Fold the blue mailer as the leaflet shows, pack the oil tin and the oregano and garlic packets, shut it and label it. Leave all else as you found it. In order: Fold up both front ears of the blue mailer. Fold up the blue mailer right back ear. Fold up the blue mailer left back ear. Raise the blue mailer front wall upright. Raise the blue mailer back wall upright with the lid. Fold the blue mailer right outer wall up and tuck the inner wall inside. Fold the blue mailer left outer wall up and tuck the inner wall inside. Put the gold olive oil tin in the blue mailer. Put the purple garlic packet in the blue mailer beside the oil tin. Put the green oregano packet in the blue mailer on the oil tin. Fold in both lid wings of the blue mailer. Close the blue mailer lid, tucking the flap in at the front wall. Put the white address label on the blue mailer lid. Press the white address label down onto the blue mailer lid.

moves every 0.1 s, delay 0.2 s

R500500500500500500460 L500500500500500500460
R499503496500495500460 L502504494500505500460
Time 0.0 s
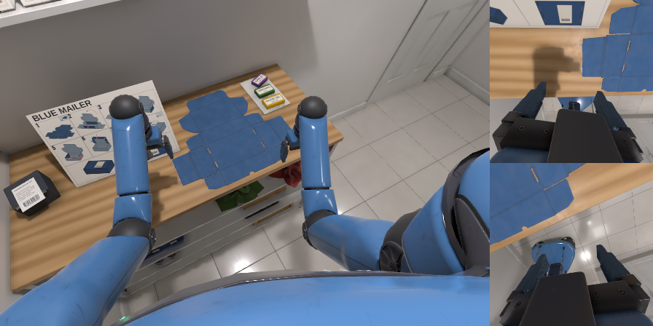C558 R544680370500600500597500525094e546647294 L423671361500600500597500525094e435636286

R498507490500488500460 L504510484500512500460
R497513483500478500500 L508518472500521500500
R495517476500470500460 L511525462500530500500
R494520472500465500460 L512529456500535500460
R494521472500464500460 L513530455500536500460
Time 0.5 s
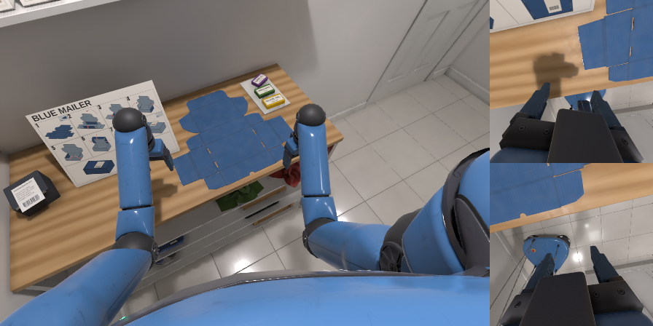C558 R543685364500600500588500548064e546648289 L426677352500600500600500501073e436641279

R495522473500464500460 L513530455500536500460
R495522473500464500471 L513530457500535500463
R494522473500463500500 L512531457499535500500
R494521473500464500500 L512531456499536500500
R495518477500469500500 L511526462500531500500
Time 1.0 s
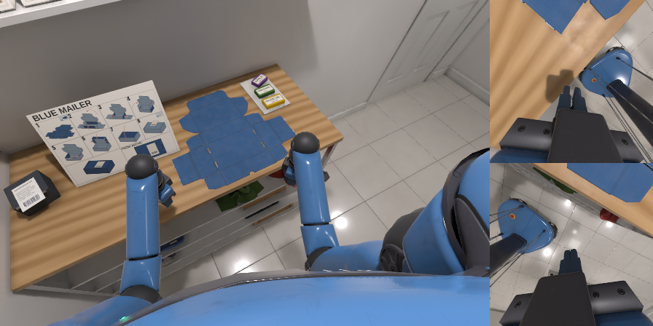C558 R540697350500600500538500593000e546652273 L433694329500600500578500438001e440651253

R497513483500477500500 L508518472500522500500
R498508490500487500500 L504510484500513500500
R499503497500495500500 L502504495
hold
R500500501
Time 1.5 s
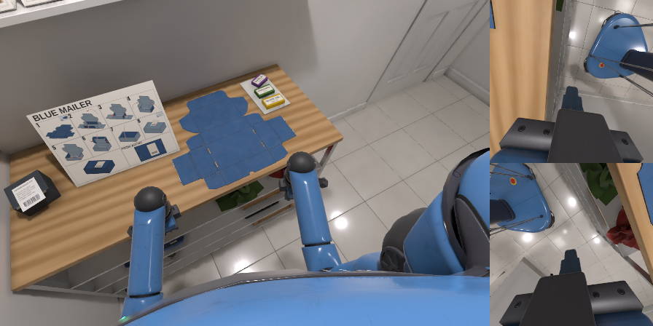C558 R538704340500600500495500600000e547653262 L437704313500600500545500411000e442653234

hold
B502498501
L500500499 B507492505
B513484510
B520476514
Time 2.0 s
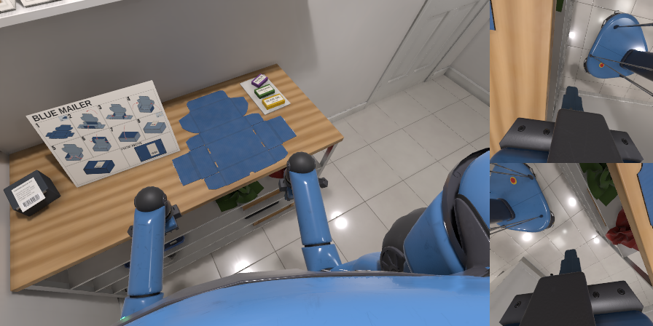C558 R538704341501600500495500600000e547653261 L437704314500600500545500411000e442653234

B527470517
R503502504499500501500 B532464521
B535461524
B537459525
B538458526
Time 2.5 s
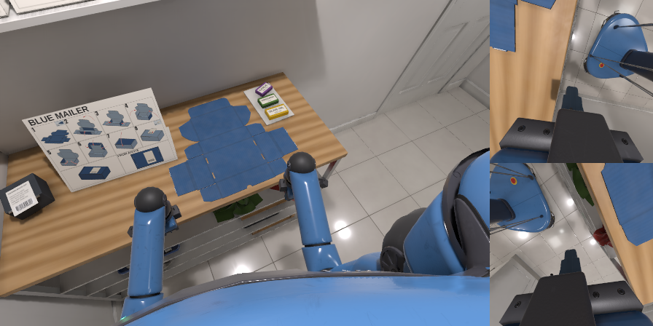C558 R538704340500600500495500600000e545653258 L437704313500600500546500411000e440653232

B537458526
B536460525
B533463523
B529467520
B523472516
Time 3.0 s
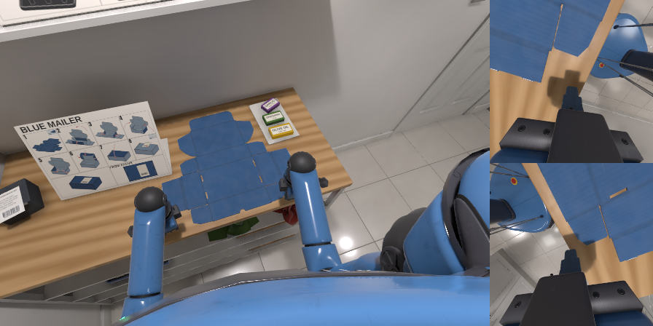C558 R538704340500600500495500600000e545653258 L437704313500600500546500411000e440653232

B518479513
B511487509
B505495504
hold
hold
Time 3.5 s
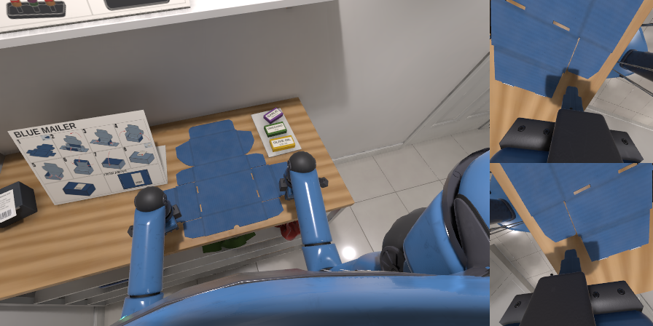C558 R538705340500600499495501600000e546653260 L436704313500600500546500411000e441653232

hold
hold
hold
R502514504 L504513503 B500500500
R502525505 L506524504
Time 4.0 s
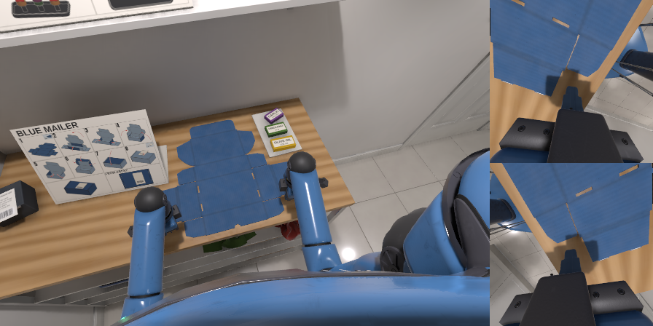C558 R538704340500600500495500600000e547653262 L437704313500600500546500411000e443653234

R501522503 L504522503
R499515501 L501514501
R498511499 L502510500
R497508499 L504508501
R495504498 L506505502
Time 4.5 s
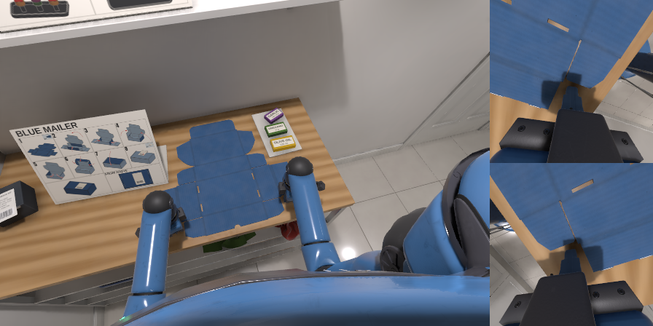C558 R538714342500600500495500600000e547653263 L439714315500600500546500411000e443653235

R493502498 L507502502
R494501498500499499500 L506500502499500501500
R496498499500499498500 L503497502499500502500
R496492500501500494500 L503491502499500506500
R495486499503500490500 L505485501498500511500
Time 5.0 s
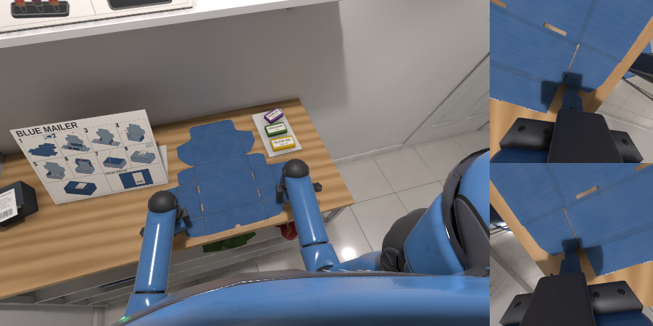C558 R537715341502600500494500600000e547653262 L441715315498600499546500411000e442653236

R493482497504500486500 L507482501496500515500
R492481496505500484500 L509481502495500515500
R492488498503500490500 L508487503497500509500
R495497499
hold
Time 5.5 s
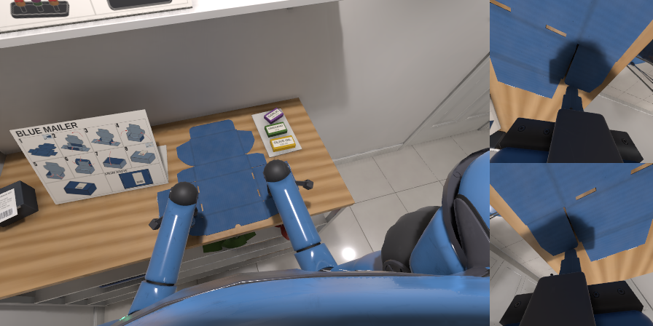C558 R535707341527596508494494600000e547653262 L442707316473596492545506411000e443652241

L503501502501500498500
R497502500 L502502502
R502507502498500507500 L498507501502500493500
R507513504496499513500 L493513500504500487500
R507517504496500515500 L493517500505500485500
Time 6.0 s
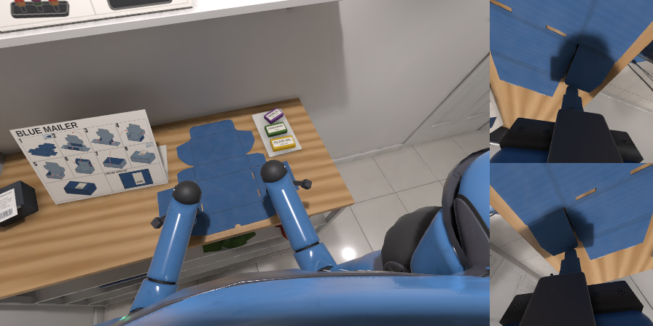C558 R535707341527596507494494600000e547653262 L442707316473596492545506411000e443652242

R504517502496500515500 L496517500504500485500
R499512499497500512500 L501512500503500488500
R495504499498500508500 L505504501503500492500
R495496499499500504500 L505496500501500496500
R495489498 L505489500
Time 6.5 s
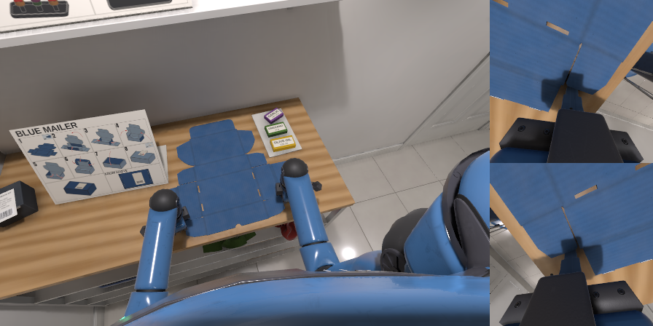C558 R537715342502600500494500600000e547653262 L440715316497600499546500411000e442653236

R492484497 L508483502
R489481496 L511481503
R485481495 L515481505
R482482494 L518482505
R479486494 L521485506
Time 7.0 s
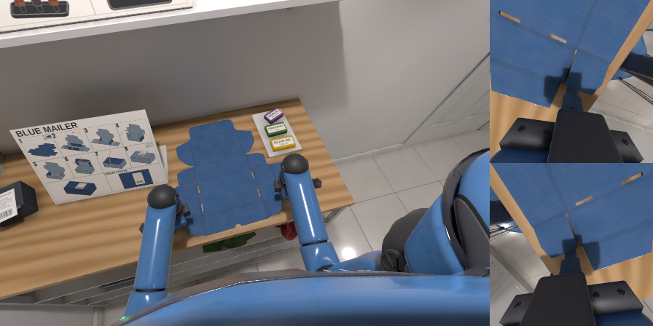C558 R534707341501600500494500600000e547653263 L444707316499600499546500411000e442653237

R478492493 L522491506
R478501494 L521503506
R478508494 L518514505
R478510493 L511518503
R477509493 L505517502
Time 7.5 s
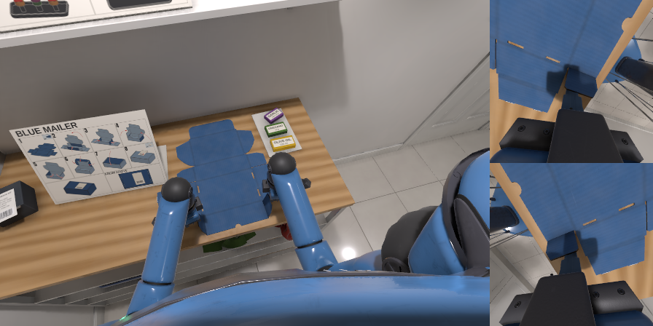C558 R522703338500600500494500600000e546653262 L454703319499600499546500411000e443652240

R477512494 L501518500
R479517497
R485522499 L499518499
R491522501 L501518500
R495515502 L509517502
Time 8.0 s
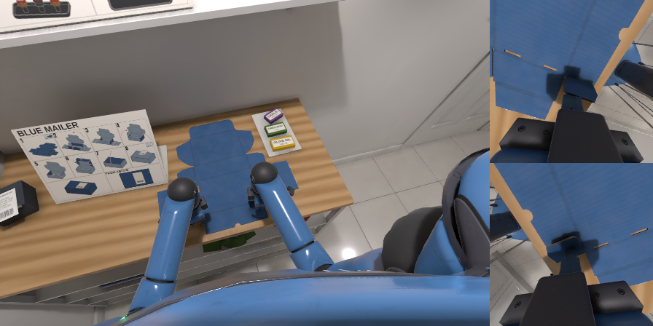C558 R511710336500600500494500600000e546653265 L457705322501600501546500411000e443652244

L518518504
L525521507
L521514510
L514510507
L507511504
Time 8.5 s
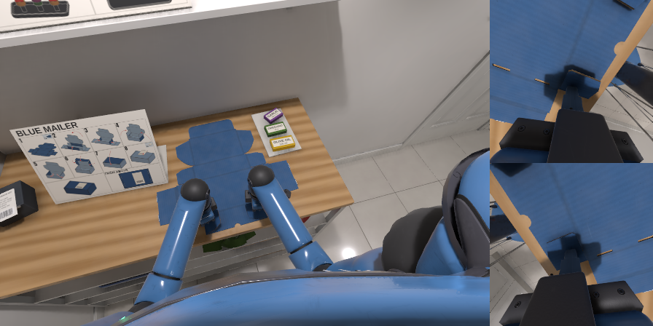C558 R509713335500600500494500600000e546653264 L464710322499600499546500411000e444652245

R499507502 L503508502
R500504503 L501504502
R502495503 L497494501
R507484505 L492484499
R516478506 L485478496
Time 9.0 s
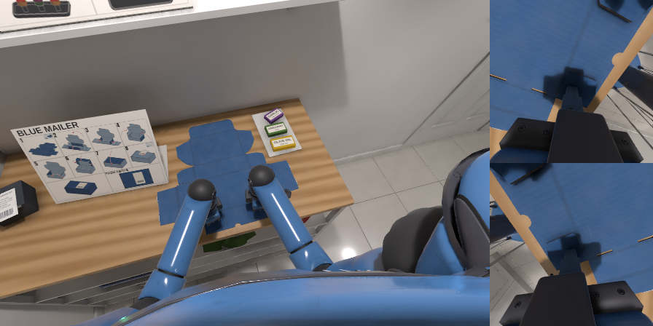C558 R510713335500600500494500600000e546653264 L468713324500600500546500411000e446652248

R523480506 L477480493
R530488511 L467489494
R534497521 L459497500
R525504541 L458504522
R513509560 L459509545
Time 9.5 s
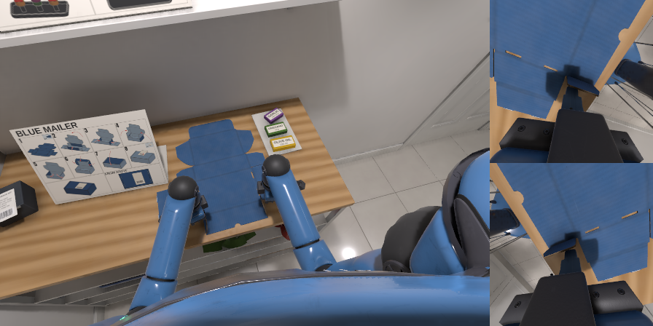C558 R521704340499600500494500600000e546653264 L455704321500600500546500411000e443652243

R506511569 L461511556
R503511569 L462511558
R501510564 L465510554
R499510556 L471510548
R496509542 L481510538
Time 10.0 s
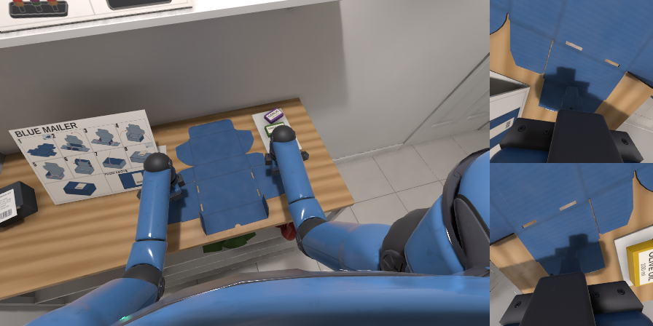C558 R528709371500600499494501600000e542648288 L433709345500600499546499411000e440648262

R494509527 L491509527
R495506513 L497505514
L500501505
hold
hold
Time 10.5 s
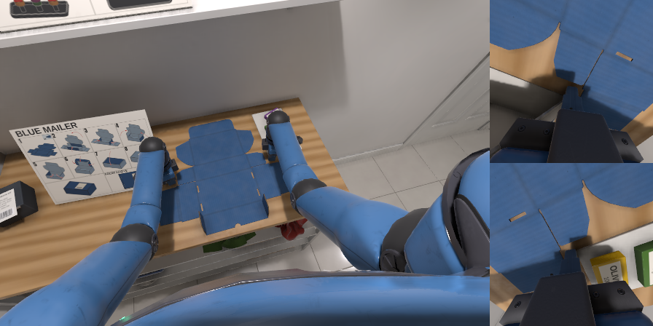C558 R526714388500600499494501600000e539637311 L426714360500600499546499411000e436638283

hold
hold
R498499502500499500500 L500499501501499500500
R497498504
R496502503 L502504501
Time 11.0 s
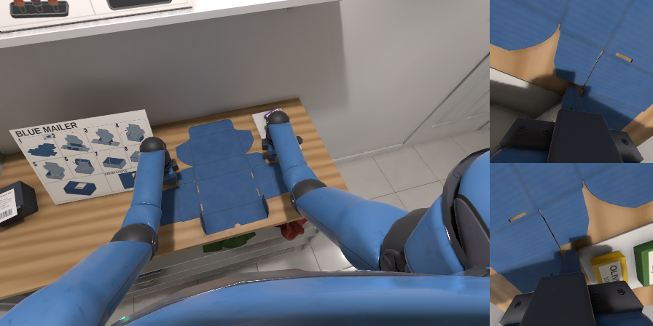C558 R526714388500600500494500600000e538638311 L426714361500600500546500411000e436638283

R496506501 L504508501
R494506499 L506506502
R493502498 L507502502
R495500498501500499500 L506500502500499500500
R497497499501499498500 L505497501500499502500
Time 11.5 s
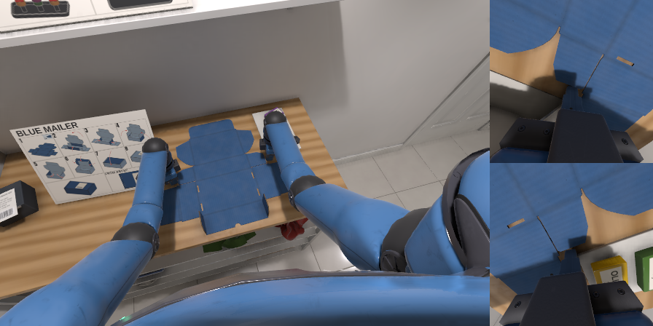C558 R524715389500600500493500600000e538636314 L427715362499600500547501412000e437638285

R497491499501499494500 L505491501499500506500
R495486498503500490500 L506486501497501510500
R493482497504500486500 L508482502496500515500
R491482496505500484500 L509481502496500516500
R492489497503500490500 L508488502497500510500
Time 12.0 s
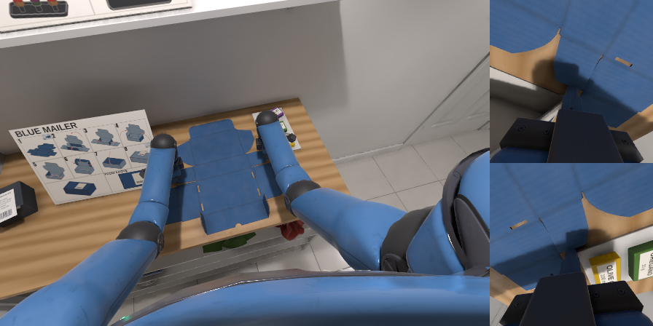C558 R523711389514599504493497600000e535638310 L428711361486599496547504412000e439638284

hold
R496502498499500501500
hold
hold
R501508499498500507500 L496507499502500493500
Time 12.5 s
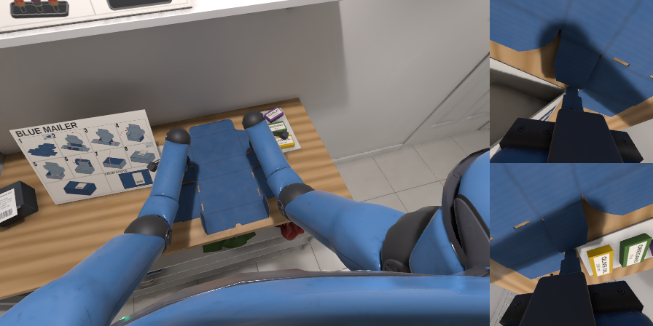C558 R522706389528596508492494599000e531638309 L429707362472596493546507412000e444636288

R504515500496500513500 L490514497504500487500
R504519501495500515500 L491518497504500484500
R503517501496500515500 L495517499504500485500
R500512499497500512500 L501512500504500488500
R497505498497500508500 L505505500503500492500
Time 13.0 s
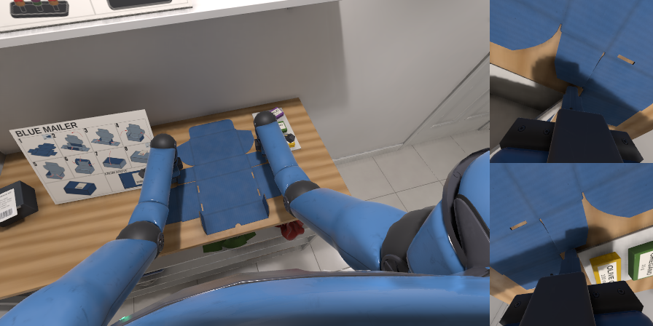C558 R523712389511599503493498600000e534638310 L427712361490599497547502412000e439638285

R495497498498500504500 L505496501501500496500
R495491498 L504489502
R494484498 L506483502
R491480497 L509480502
R488479496 L513479503
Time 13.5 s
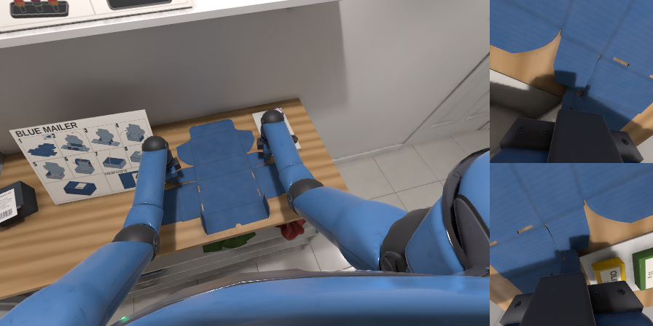C558 R521712388500600500493500600000e537637311 L428712362500600500547500412000e437638283

R485481495 L515481504
R482485494 L518485505
R481490494 L520490506
R480500494 L519502506
R479508495 L517514505
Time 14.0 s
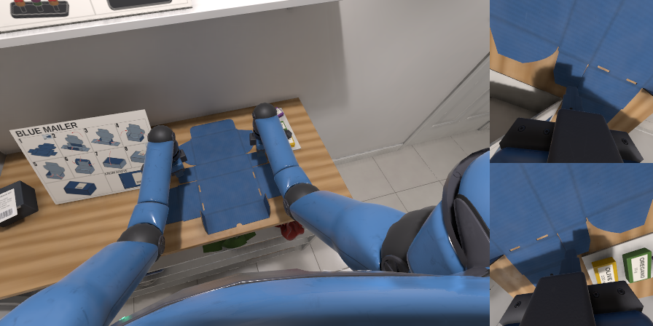C558 R513702386500600500493500600000e534639309 L437702364500600501547501412000e440638284

R477509494 L511519503
R477508493 L505516501
R478512493 L502510500
R480516493
R486520496 L501501500
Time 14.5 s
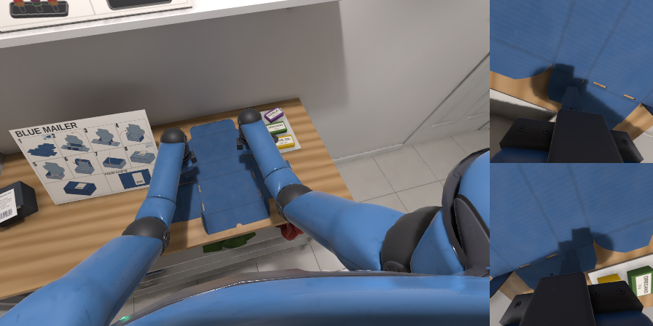C558 R501706382500600500493500600000e529638308 L443709365500600500547500412000e443636286

R492521498 L503500500
R497514499 L510499503
R499505499 L518499505
L521503506
L519507506
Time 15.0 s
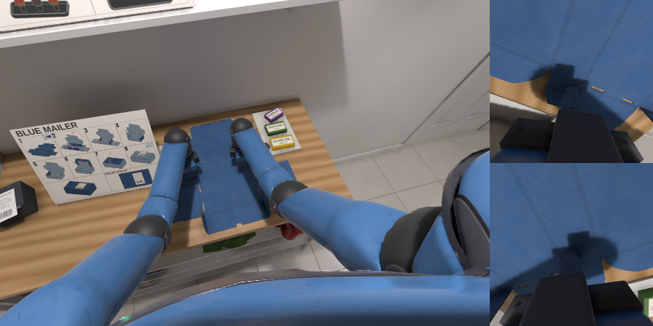C558 R496714381500600500493500600000e526636310 L446709367500600500547500412000e444636288

L514511505
R500501500 L508512503
L504508501
R501498500 L501500501
R504488501 L496489500
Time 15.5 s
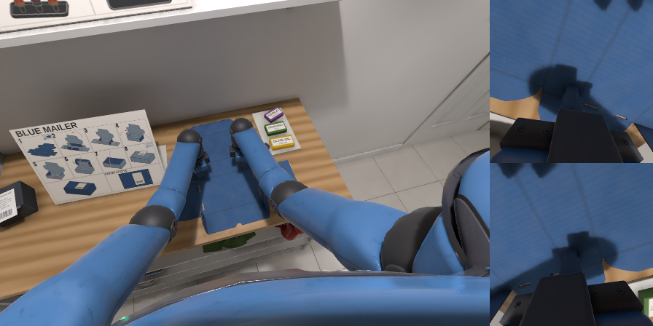C558 R495714381500600500493500600000e526636310 L454714369500600500547500412000e447632292

R509479502 L491479498
R516477504 L485477495
R522481506 L479481492
R526488507 L473489491
R527495507500499500540 L474496489500498500500
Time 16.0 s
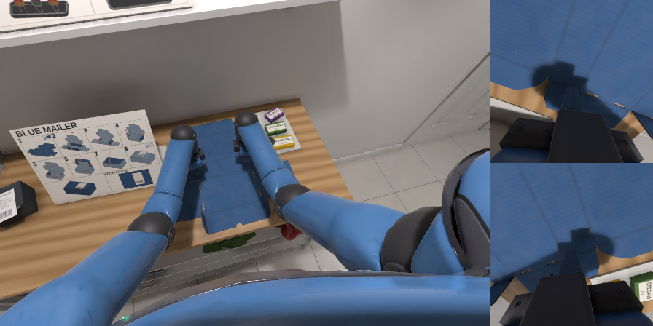C558 R501706382500600500493500600000e528638308 L449706368500600501547501412000e446635289

R517501506500498500540 L491500477500489500500
R505503505500496500540 L511501466500478500500
R500503504500495500540 L528504461500466498500
R500504502500494500540 L538506464500458495500
R500504503501494500540 L546508478499456492500
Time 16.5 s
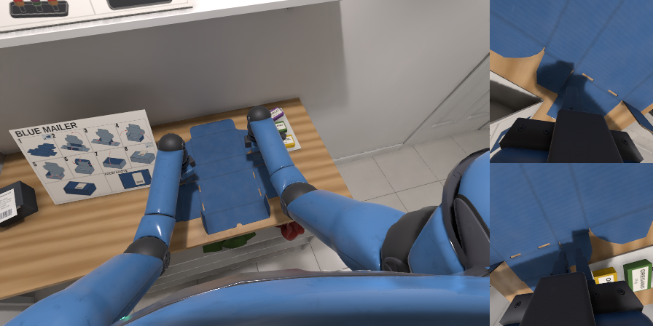C558 R509705385500600500488500599026e533638309 L445705355501600501567500426000e443642276

R500504504501495500534 L552509494498457491500
R500504504500495500500 L555510506497460490500
R499505504500494500500 L555510513496463489500
R499505504500494500500 L549508515497468490500
R500504503500495500500 L541506512498473492500
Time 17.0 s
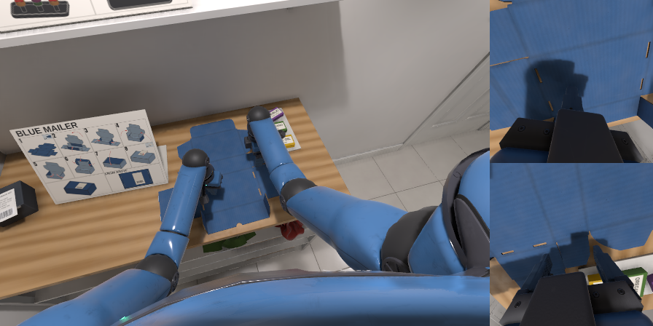C558 R509707387500600500478500598082e532637311 L472709349514599503599486495000e448646268

R500501501 L524502506499484495500
hold
hold
R499500500 L499500500
hold
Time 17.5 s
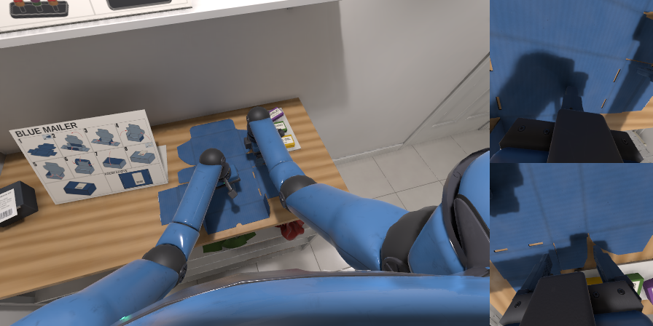C558 R509709388500600500473500596082e531635313 L486711353522597506593477527000e452644273

hold
R506493500500501500460 L496493503500503500500
R514488501500503500460 L491486505501507501500
R528497502500508500460 L485489508502520503500
R540508503499513500460 L480497511502532506500
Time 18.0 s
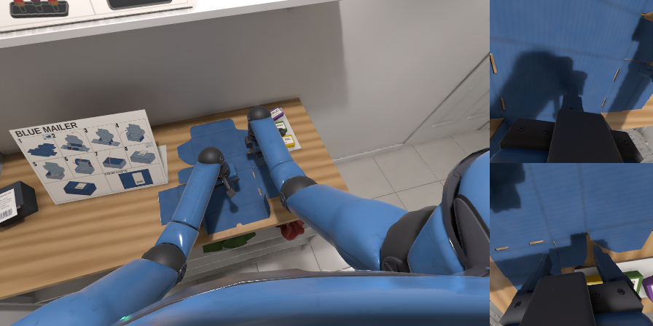C558 R511707388500600500474500596081e532636312 L485709354522597506594477524000e452643273

R537511503499513500460 L476501514503537507500
R526508503500509500460 L474503516503539507500
R513504501500504499460 L472504516502539507500
R504501500500501499500 L471503516503538507500
R499499499 L472502515503538506500
